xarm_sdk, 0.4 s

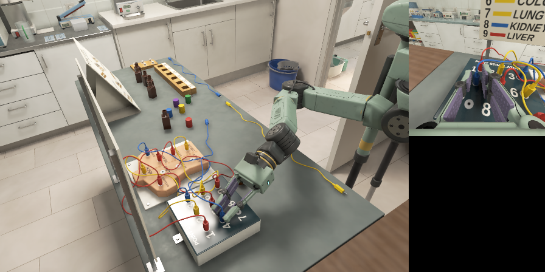R 827 -58 78, 91 23 -35, 26 -97 2, 20. Base. Camera 1032 283 611, -35 -71 -60, -87 49 -7
arm.set_servo_cartesian([826.6, -58.2, 78.3, 176.5, -69.7, 18.1])
arm.set_gripper_position(144)
base.move(0.0, 0.0, 0.0)

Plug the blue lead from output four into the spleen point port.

arm.set_servo_cartesian([780.6, -81.0, 103.0, 177.4, -67.8, 18.2])
base.move(0.0, -0.2, 0.0)
